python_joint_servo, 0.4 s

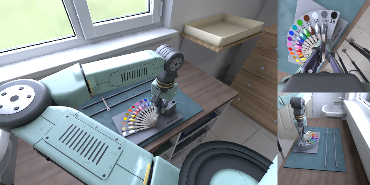R joints -37 103 82 134 75 87 152, 515 -177 95, 0 0 -100, -93 -36 0, 7. Torso joints 609. Base. Camera 273 91 546, 60 -38 -70, -57 -82 -3
arm.servo_j([-0.652, 1.793, 1.430, 2.339, 1.317, 1.515, 2.648])
arm.gripper.move(0.007)
torso.move(0.609)
base.move(0.000, 0.000, 0.000)

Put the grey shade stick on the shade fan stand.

arm.servo_j([-0.651, 1.786, 1.447, 2.344, 1.334, 1.507, 2.645])
arm.gripper.move(0.000)
